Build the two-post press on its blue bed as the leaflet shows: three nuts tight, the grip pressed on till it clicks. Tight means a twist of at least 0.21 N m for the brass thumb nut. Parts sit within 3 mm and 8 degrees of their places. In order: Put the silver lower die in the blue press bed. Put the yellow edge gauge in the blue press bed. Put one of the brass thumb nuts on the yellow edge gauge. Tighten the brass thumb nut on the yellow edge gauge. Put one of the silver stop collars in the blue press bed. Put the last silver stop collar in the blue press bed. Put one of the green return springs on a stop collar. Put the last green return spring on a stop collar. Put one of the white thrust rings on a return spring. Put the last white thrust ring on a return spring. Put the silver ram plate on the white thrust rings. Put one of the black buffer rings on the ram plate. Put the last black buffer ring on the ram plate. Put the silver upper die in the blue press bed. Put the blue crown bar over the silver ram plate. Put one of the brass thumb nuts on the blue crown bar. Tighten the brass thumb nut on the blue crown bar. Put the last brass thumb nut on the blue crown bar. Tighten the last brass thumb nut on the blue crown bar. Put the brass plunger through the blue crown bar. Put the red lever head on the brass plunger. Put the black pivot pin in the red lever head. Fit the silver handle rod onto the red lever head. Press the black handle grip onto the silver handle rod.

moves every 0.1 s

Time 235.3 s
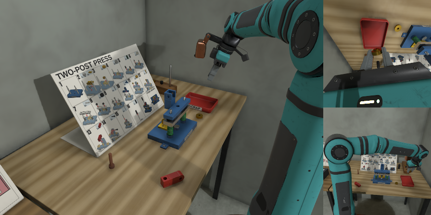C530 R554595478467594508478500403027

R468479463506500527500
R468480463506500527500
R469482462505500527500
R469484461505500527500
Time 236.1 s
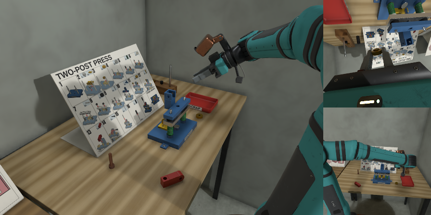C530 R532585454420557519477500403027

R470499461506500526500
R473506463506500527500
R477512467506500526500
R484519476504500521500
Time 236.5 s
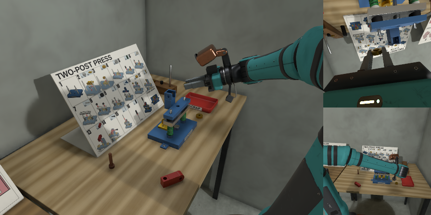C530 R523588443407531522477500403027

R490520485503500515500
R496516493502499509500
hold
hold
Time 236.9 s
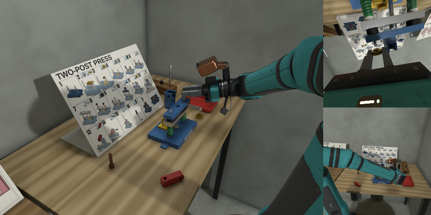C530 R521593441405521522478500403027

hold
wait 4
R501500499
R501502499
R501504499
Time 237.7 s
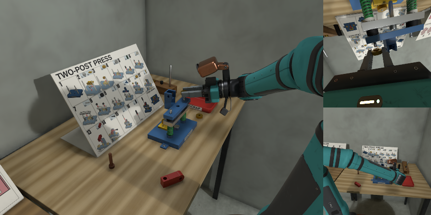C530 R521593440405521522478500402027

R501505499
R501506499
R501506499
R501506499
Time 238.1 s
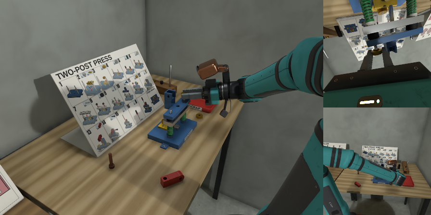C530 R521595440405521522478500402027

R500507500
hold
R500502499
hold
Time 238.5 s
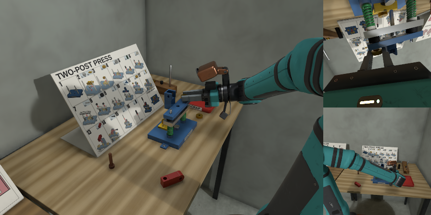C530 R521597440405521522478500402027

hold
R500499500500500500515
R500499500500500500512
hold
hold
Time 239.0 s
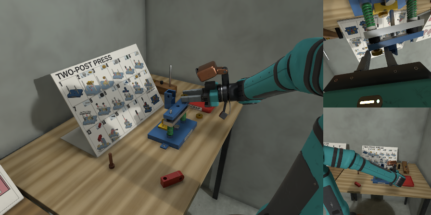C530 R521597441405521521478500402039

hold
hold
R500499499499500496500
R500500499498500492500
R500500499497500486500
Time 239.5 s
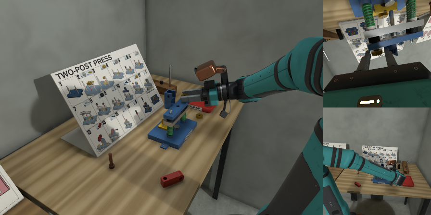C530 R521597441406526521478500402039

R500500499496500481500
R501500499495500478500
R501500499495500476500
R502500499495501475500
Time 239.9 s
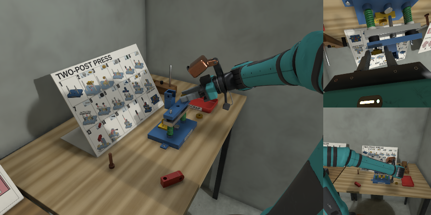C530 R521598440414548519478499402039

R502499500495501475500
R502499500495501474500
R502499500495500475500
R503499499495500474500
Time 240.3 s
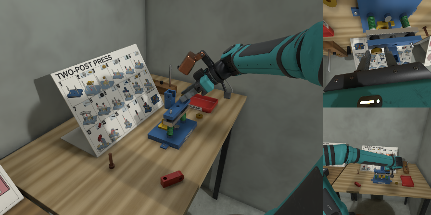C530 R521598440431571515478500403039

R503499499495500475500
R503500499495500475500
R503500499495500475500
R504500499495500475500
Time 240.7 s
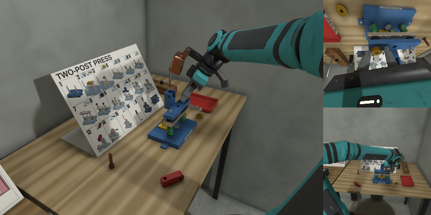C530 R521598440450586511478500402039

R504500499495500475500
R504500499495500475500
R504499499495500475500
R504498499495500475500
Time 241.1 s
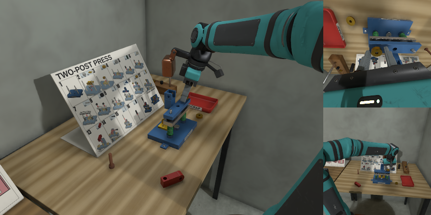C530 R523599440478597505478500402039

R504498499495500477500
R503498499496500481500
R502498499497500487500
R502498499498500492500
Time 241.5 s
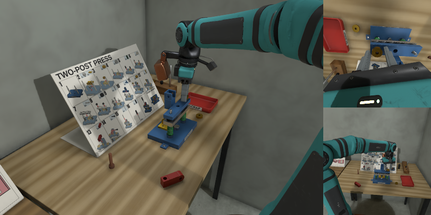C530 R523599440498600501478500402039

R501498499
hold
hold
hold
R501499499500500500480
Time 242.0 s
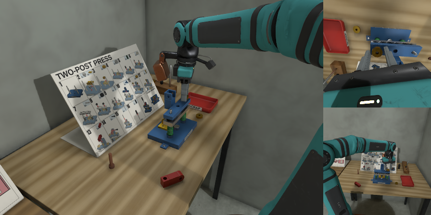C530 R523598440500600500478500402039

hold
hold
hold
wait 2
R501499499500507500500
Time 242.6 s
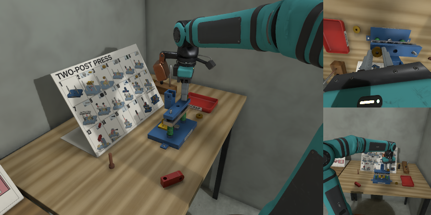C530 R523598440500600500478500402027

R501499499500516500500
R501499499500533500500
R501499499500549500500
R501499499500561500500
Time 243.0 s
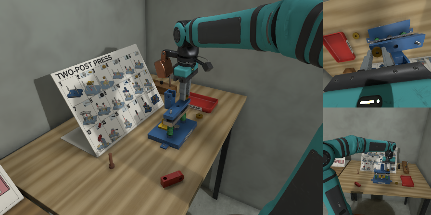C530 R523598440500600500452500413027

R501499499500566500500
R501499499500568500500
R501499499500569500500
R501499499500569500500
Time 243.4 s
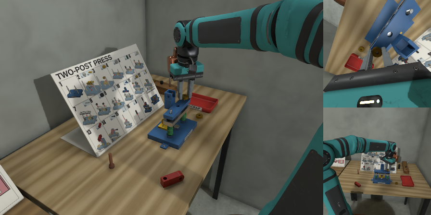C530 R523598440500600500403500476027

R501499499500569500500
R501499499500568500500
R500499499500569500500
R500499499500569500500
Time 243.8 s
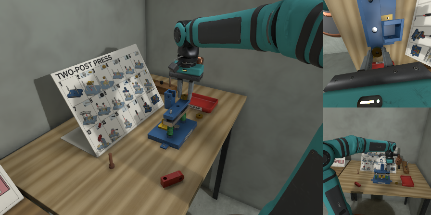C530 R523598440500600500408500540027

R500499499500569500500
R500499499500568500500
R500499499500568500500
R500499499500569500500
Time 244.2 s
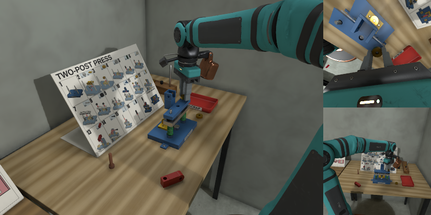C530 R524598440500600500469500595027

R500499499500569500500
R500499499500569500500
R500499499500569500500
R500499499500569500500
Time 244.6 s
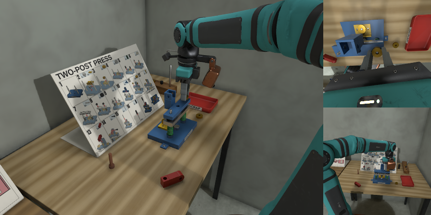C530 R524599440500600500543500590027

R500499499500565500500
R500499499500548500500
hold
hold
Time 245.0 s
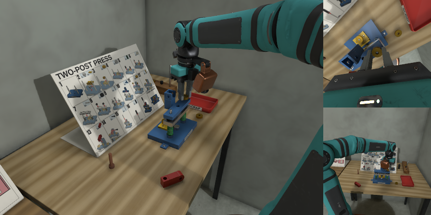C530 R524599440500600500581500559027

hold
hold
hold
R500499500500499500515
R500499500500494500506
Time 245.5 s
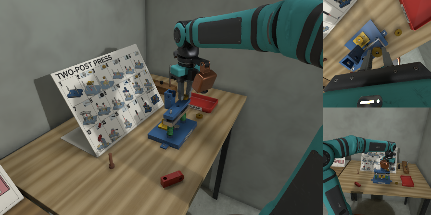C530 R523599440500600500582500557031

R500499499500475500500
R501499499500453500500
R501499499500437500500
R501499499500429500500
